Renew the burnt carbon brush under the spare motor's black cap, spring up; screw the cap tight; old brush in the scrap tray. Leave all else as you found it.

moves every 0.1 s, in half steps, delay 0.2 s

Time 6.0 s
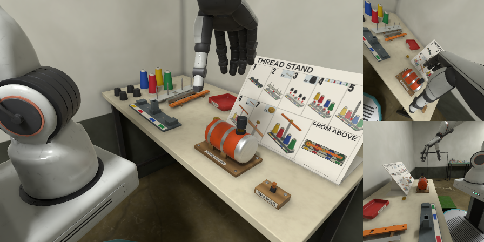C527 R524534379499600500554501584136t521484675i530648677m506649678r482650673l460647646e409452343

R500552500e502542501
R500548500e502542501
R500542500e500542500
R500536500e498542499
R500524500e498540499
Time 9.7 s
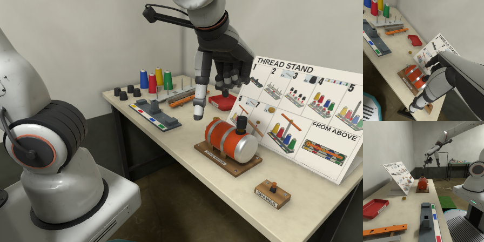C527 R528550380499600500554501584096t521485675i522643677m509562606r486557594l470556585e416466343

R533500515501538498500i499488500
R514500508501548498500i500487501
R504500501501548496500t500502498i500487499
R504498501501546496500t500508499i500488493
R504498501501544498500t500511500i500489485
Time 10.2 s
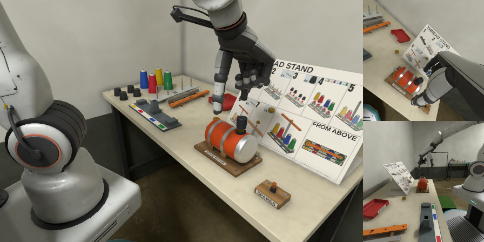C527 R539552385498600500577502563069t522501677i521619678m509562606r486557594l470556585e417466340

R506498502499544497500t500512500i502489480
R506500502499544497500t500512500i501496491
R505500504501542498500t500511496i501497493
R505500504500544500500t500510492
R506500502498546499500t500511484
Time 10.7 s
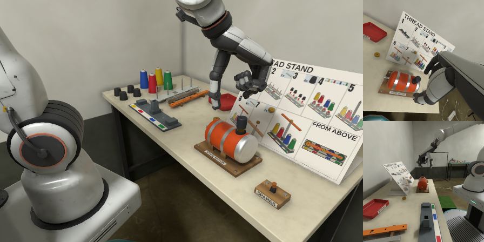C527 R540552385499600501596501526044t522517677i523603660m509562606r486557594l470556585e415467336

R506500502498550499500t501511486
R507500503498554499500t501511498i501495498m500500498r500500498l500500498
R509502504498560499500t499496504i500501500m501500500r501500500l500500499
R509502504498562499500t500499495m500500501r500500501
R507502503498562499500t500501495i500499500m499500500r500501500
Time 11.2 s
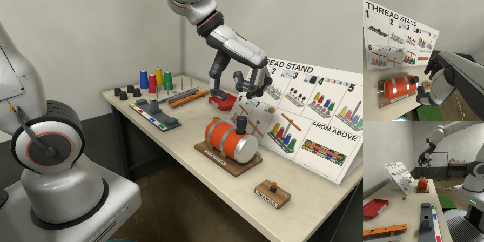C527 R542552386499600501598501479025t523534663i524598655m509562605r486557593l470556584e423465335

R507502503497562501500t500510496i501491498m500500496r499500496l501501497
R507504503499562502500t501500496i500500501m501500500r499500500l500500501
R507504503499562502500t501497496m500500502r500500501
R506504502499562502500i499506501
R506504502499562502500t500498498l501500501
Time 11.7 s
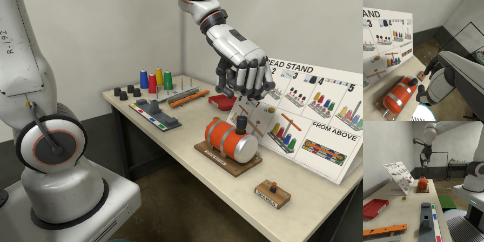C527 R544553387501600501569500428023t523535658i524597656m509562604r485557592l470556583e439463346

R507506503499562502500
R507506503499564504500
R506506502499564504500
R504506500499562502500
R503508499501562503500
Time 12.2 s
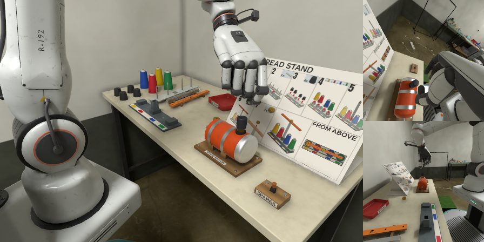C527 R546554388501600500517500401028t523532655i523601656m508562606r486557594l470556585e456467359

R502508501501564503500
R502508501499562502500
R502508501501562503500
R501508498502562501500
R499508497502562501500
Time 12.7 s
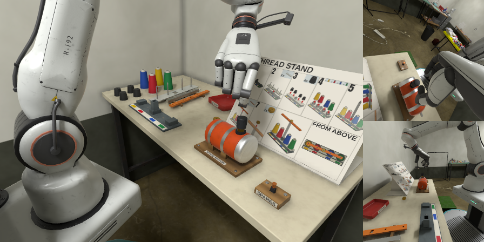C527 R547556388501600499459500409028t523532655i523601656m508562606r486557594l470556585e471473366

R499508497502560501500
R501506498502562501500
R499506497502562501500
R498506499502562501500
R498508499502558501500
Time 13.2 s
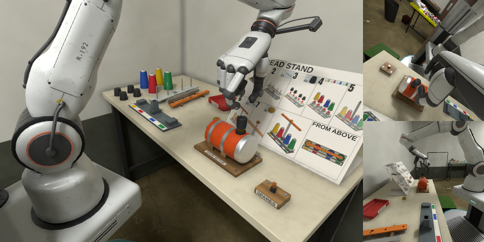C527 R547559388501600499415500448028t523532655i523601656m508562606r486557594l470556585e481478365

R499512497502548501500
R499514497502538501500
R498508499503520499500
hold
hold
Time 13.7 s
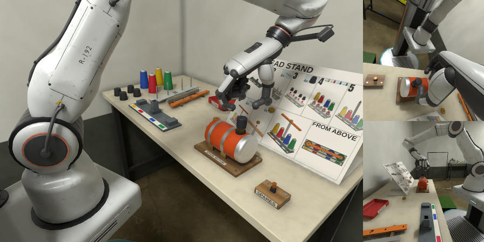C527 R547562388499600499400499491028t523532655i523601656m508562606r486557594l470556585e484479362

hold
hold
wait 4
R497498497
R495498496
hold
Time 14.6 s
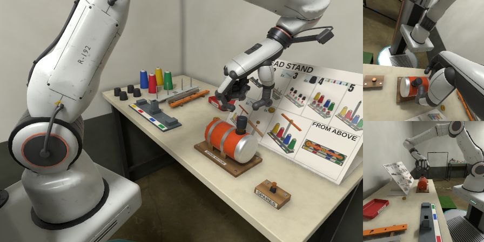C527 R547562388500600500400500491028t523532655i523601656m508562606r486557594l470556585e483478362

hold
R498502499t500502500
R497522497t501505500i501495500
R495542496
R495548496t500501500i500499500
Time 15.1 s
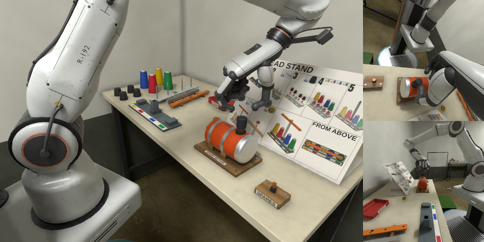C527 R547564388500600500400500491026t524534655i523600656m508562606r486557594l470556585e483478362

R497536497t500505499i500497499m500500498r500500499l500500499
R498520499502502501500t500501500i500499500m500500499r500499500l500500499
Rt500503499i500496499m500500499r500500499
Rt500506498i501492498m500500496r500500496l501500496
Rt500499501i500500501m500500501r500500501l500500501
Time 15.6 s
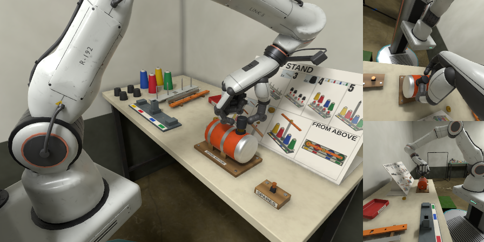C527 R546573387500600500400500492019t524538654i524596656m508562605r486557593l470556584e485479362

Rt500500501i500500501
R496498499500498500500t500496501i500497502
Rt500498500i500495500
R498498499500498500500i501495500
R500498500500496500500i501495500
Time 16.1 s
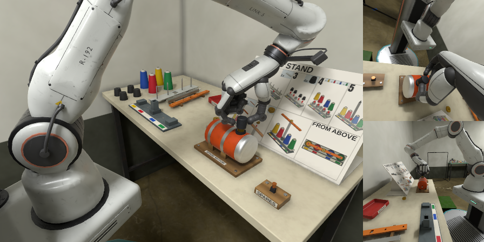C527 R546572387500600500400500491017t524538655i525591657m509561605r486557594l469556585e485479362

Ri501495500
R498500499500496500500i500495500
R497498497500496500500t501504500i500498499r500500499
R499498497500496500500t501510497i501493496m500500497r500501497l501500497
R498498499501494498500t501516495i502487493m500500495r500500496l501501496
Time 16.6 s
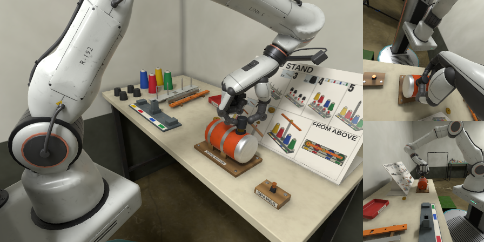C527 R546572387499600500401499488015t524538655i525586657m509562605r486557594l469556585e485479362

R498500499500490500500t501515495i502486493r500500496
R498498499500482500500m500500495r500500496l501501496
R498498499498474499500t501514495i503486493m500500496r500500496
R496498499498462499500t500516494i503484492m500500496r500500496l501501497
R497498497500446500500t500518493i504482491m500500496r500501496l500501497
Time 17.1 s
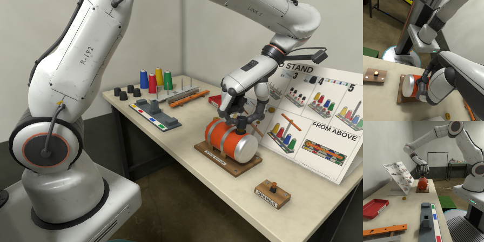C527 R546572387500600500403500474010t526542654i525585656m509562598r486557588l470557579e484479364

R497498497501422498500t499519492i504481490m500500496r500501496l500501497
R498498495499402497500t498517493i503483491m500500496r499501496l500501497
R498500495497394497500t498518492i502482490m500500496r499501496l500501497
R497500497499390497500t499519492i502481490m500501497l500501497
R495498496499390497500m500502498r500502498
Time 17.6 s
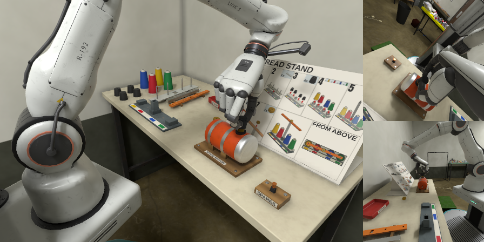C527 R546572386500600501449500414010t527542654i525585656m509562592r486558582l469559574e474475367

R495498496499392497500m500502498
R495500496499394497500
R495500496501394498500r499502499
R495500496501396498500
R495500496501400498500
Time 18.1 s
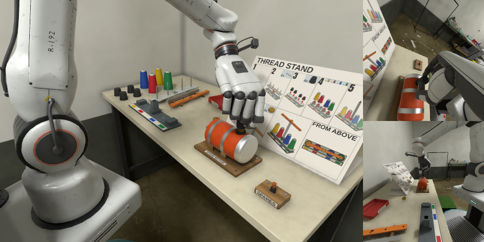C527 R547572386499600500549500413011t527542654i525585656m509564589r486560580l469559572e451465355

R495500496501408498500
R496500494503418499500
R493500495503428499500
R493500495503446497500
R496500494505460498500t497518492i504480489
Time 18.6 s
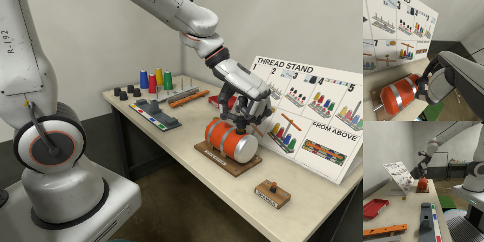C527 R547572386499600498598501479010t527543654i525586657m509564589r485561579l469559572e433463342

R496502494504466500500
R496502494502468501500
R496502494502468501500
R496502494502468501500
R496502494502468501500
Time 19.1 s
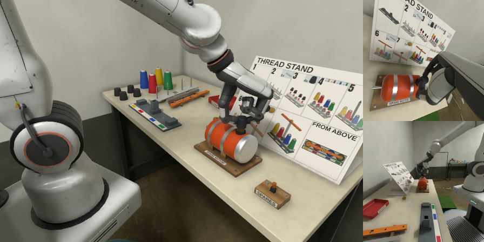C527 R547572387500600499599500515010t526544654i525586657m509564589r485561579l469559572e428464341

R496502494504470501500
R496502492504470501500
R496502492502470501500
R498502495501470503500
R498500495503472503500
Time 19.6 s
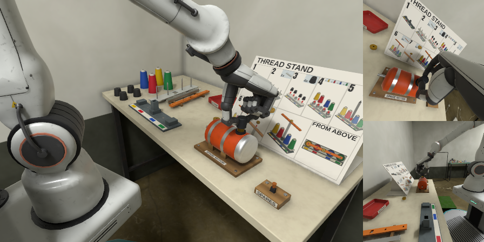C527 R547572387501600498589500545010t526544654i525586657m509564589r485561579l469559572e429464342

R498500493503470503500
R498502495501462503500
R498502495502454501500t497516493
R498500495504450501500
R500500496503450503500
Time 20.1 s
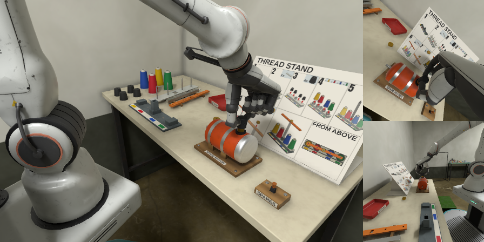C527 R547572387501600498569500573010t525544654i525587657m509564589r485561579l469559572e435463344

R500500496500442504500
R500500496500426504500
R501502496501416503500
R501500496499404504500
R501500498499396504500
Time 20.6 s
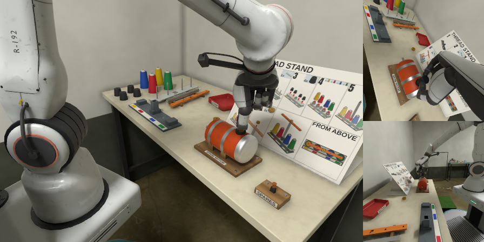C527 R547572387502600500511500599010t523544654i525587657m509564589r485561579l469559572e453465346

R501502498498394506500
R501500498498406506500i504478487
R501500498497444503500
R501500498497484503500
hold
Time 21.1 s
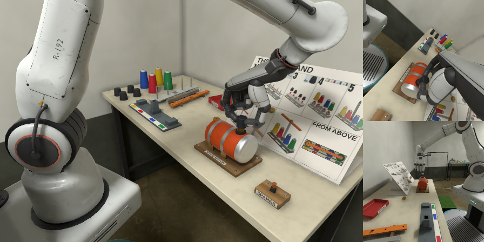C527 R547572387501600501432500574010t523544654i525586657m509564589r485561579l469559572e475472351

R503500499
R498498499500500500500
hold
hold
hold
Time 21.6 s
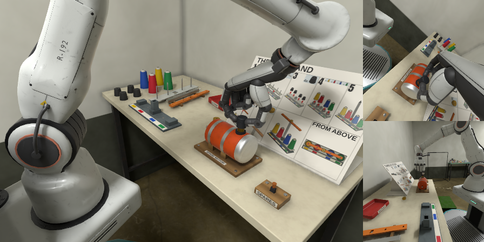C527 R546572387500600501431499573010t522543654i525586657m509564589r485561579l469559572e476473351

R501500498498506499500t501514494i503483491
R503500499498510499500t500505498i501493497
R503500499498518499500t500499500i500500501
R503500499498530499500t500499500i500501500
R503500499501560498500t500498500i500502500
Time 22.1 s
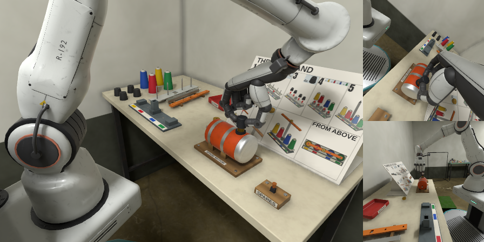C527 R547572387500600500437500578011t522542654i525586657m509564589r485561579l469559572e475472350

R501500498501590498500t500498500i500502500
R500498496501604498500t500494501i499506500m500499502r501499501l500499501
R500498496503606499500t501496500i499507499m500499508r501496504l500498505
R500496496503596497500t501499500i499506499m500499508r501497509l500498504
R499496497501586496500i500502500m500500509r500500507l501498508
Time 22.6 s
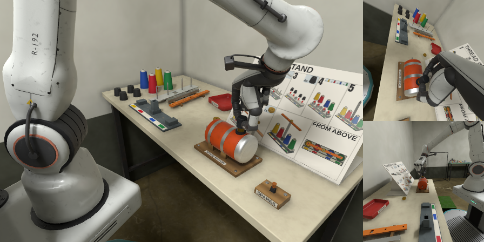C527 R547572387498600499511501599020t522537655i524593657m509563591r486559581l469558574e456465346

R498496499500576496500t501502500i500499500m500500508r499499505l501500505
R498498499500560496500t501501500m500499507r499500503l501500504
R496498499501548496500m500499505r499500503l500500502
R496498499501544498500r500500503l500500502
R498498499499542497500r500500503
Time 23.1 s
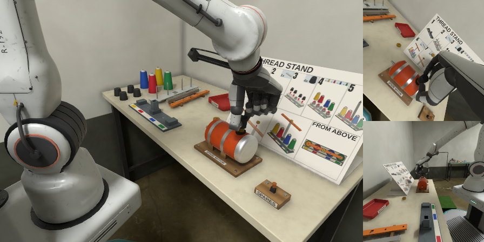C527 R547572386499600500569501572018t524539654i524595656m509562604r486558590l469557582e436463344

R498500499499540497500l501499502
R497498501501536498500r500500502
R499498502500532500500
R500500500498530499500
R498500499498530499500
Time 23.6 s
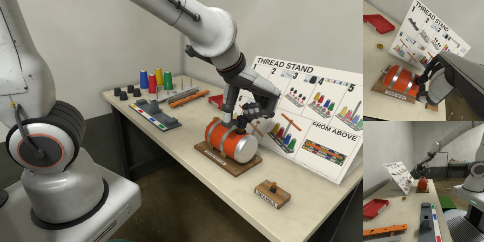C527 R547572386499600501590500543018t524539654i524595656m509561605r486557593l470556584e429464342

R497498501500532500500
R500498500500532500500
R498500499498534499500
R498500499498538499500
R498500499500538500500
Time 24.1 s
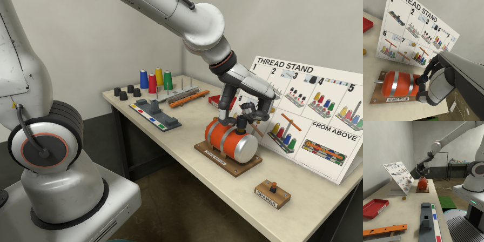C527 R547572386500600500600500510018t524539654i524595656m509561605r486557594l470556584e427464340

R500500500500538500500
R500500500498538499500
R500500500497548501500
R498500499499566502500
R497500501499582502500
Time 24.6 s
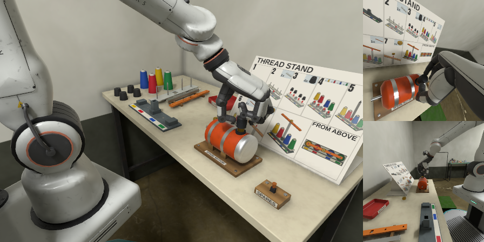C527 R547572385500600500597500474018t524539654i524595656m509561605r486557594l470556584e432464341

R497502501499592502500
R497502501499596502500
R495502502499602504500
R495502502500604504500
R497504503500606504500
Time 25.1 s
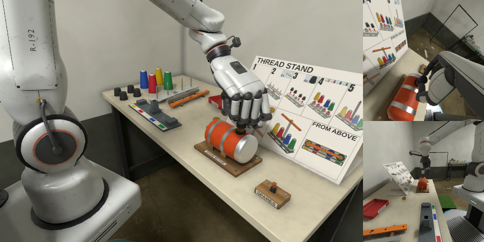C527 R546571385502600500542500409018t524539654i524595656m509561605r486557594l470556584e451465355

R497504503500606504500
R499504504502606505500
R499502504502604505500
R499502504503606503500
R499502504503606503500
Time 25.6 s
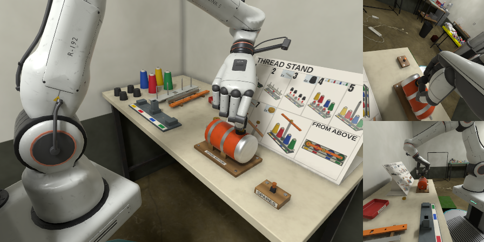C527 R546572386501600499446500416018t524539654i524595656m509561605r486557594l470556584e474474367

R499500502505606504500
R500500500506602502500
R500498500504570501500
hold
R497498503504504500500
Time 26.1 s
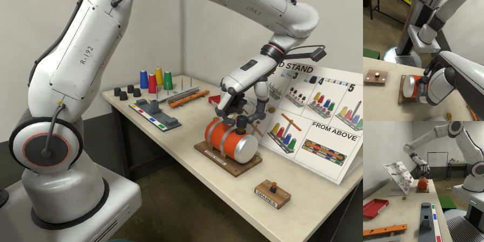C527 R546572387500600498401500490018t524539654i524595656m509561605r486557594l470556584e485479362

hold
hold
R498498499502498501500t500501500i500498500
R498498499502496501500t501505500i501495500
R498500499500496500500
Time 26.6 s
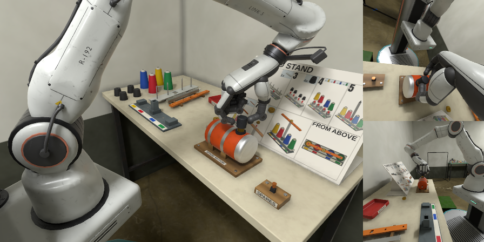C527 R546572387500600500400500491018t524539654i524594656m509561605r486557594l470556584e485479362

R498500499500494500500t500499500i501495500
R498500499500492500500i500495500
R498498499500490500500i500495500
R498498499500484500500i500495500
R498498499500472500500t500502500i500499499
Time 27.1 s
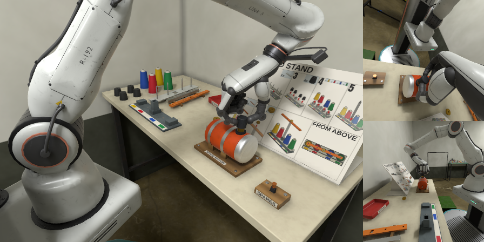C527 R546572387500600500401500485014t524539654i525587657m509561605r486557594l470556584e485479363

R496498499498440499500t500504499i500497498m500500499r500500499l500500499
R497498497499410497500t501507498i501495497m500500496r500500496l501501497
R496498499498398499500t501509497i502492497m500500495l501501496
R497498497498396499500i501493497m500500495r500500496l501501496
R497498497498394499500t500510497i501493497m500500495r500500496l501501497
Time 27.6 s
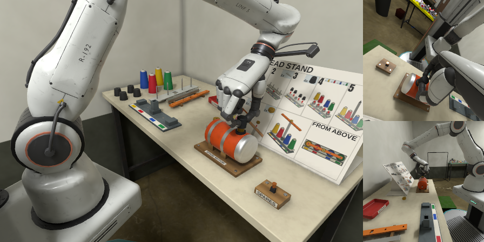C527 R546572387500600501429501430011t525541654i526585656m509562601r486557591l470556582e478477367

R495498496498394499500m500500496r500501496l501501497
R495498496499396497500m500500496r500501496l500501497
R495498496499394497500m500500496r500501496l500500497
R497498497499394497500m500500496r500501496l500501497
R497498497499396497500m500500496r500501496l500501497
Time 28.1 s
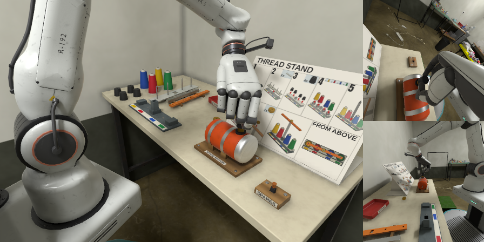C527 R546572386499600500522501402010t526542654i525585656m509562595r486558585l470558577e458467360

R495498496501398496500
R495500496501402496500m500502498r499501497l500501498
R496500494501414496500
R495500496501426498500
R495500496501432498500t498507497m500501499r500502499l500500499
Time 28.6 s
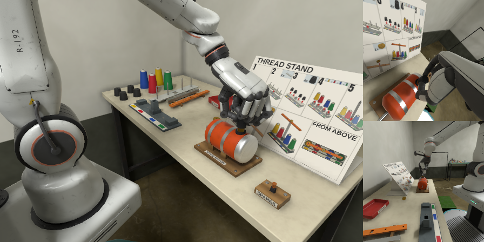C527 R547572386499600499591501460011t526543654i525586656m509563590r486559580l469560573e436463344

R498500495503444499500
R498500495503460499500
R496500494503468499500
R496500494503468499500
R498500495503468499500
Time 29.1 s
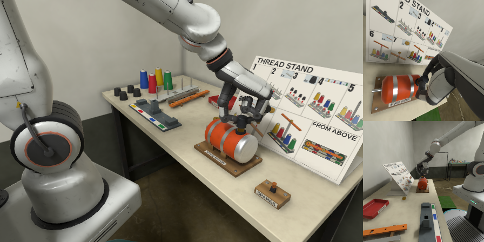C527 R547572386499600499600501507011t526544654i525587656m509564589r486561579l468560572e429464341

R497500497503470499500
R497500497502470501500
R498500495502468501500
R498500495502468501500
R497500497502468501500
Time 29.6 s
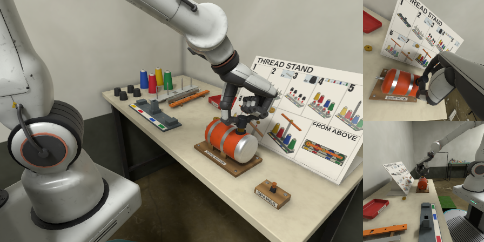C527 R547572386500600498593501537010t526544654i525587657m509564589r486561579l468560572e428464342

R497500497502470501500
R497500497504468501500t498505498i502490496
R497500497504468501500
R497500497502462501500
R499500497502452501500
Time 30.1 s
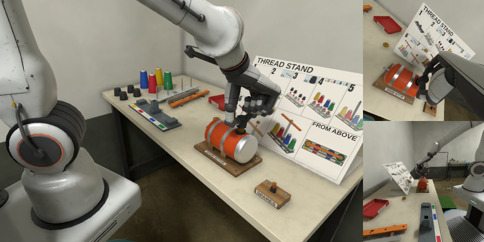C527 R547572386500600499578501563010t525544654i525587657m509564589r486561579l468560572e432463343

R499500497502446501500
R499500497502444501500
R499500497502432501500
R499500497501420503500
R498500499501410503500
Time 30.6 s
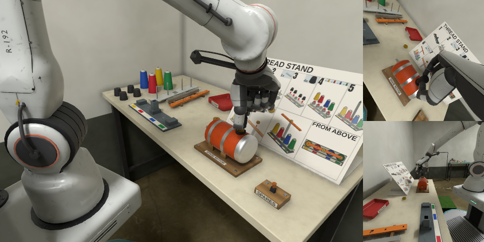C527 R547572387501600499535500594010t524544654i525587657m509564589r486561579l468560572e446464345

R498500499499402502500
R498500499499398504500
R496500499498396506500
R496500499498418506500
R499500497499464504500
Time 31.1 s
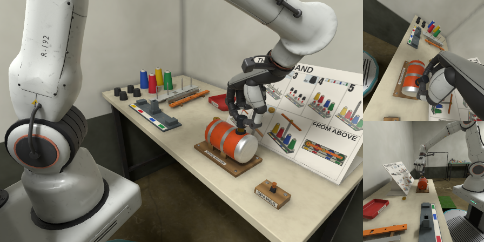C527 R547571387502600500445501583011t523543654i525587657m509564589r486561579l468560572e472471349

hold
hold
R498498499500500500500
hold
hold
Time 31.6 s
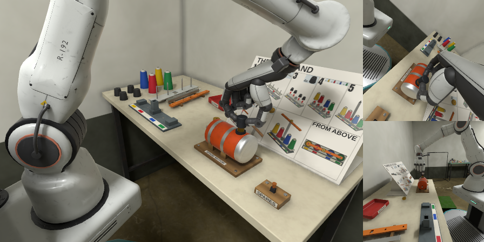C527 R547572387501600500432500573011t523543654i525586657m509564589r486561579l468560572e476473351

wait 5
Rt501507498
R499498497500504500500t501503499i501496498
R500500496499510502500t500499500i500500501
R499500497500518500500i500501500
R499500497500528500500t500498500i500501500
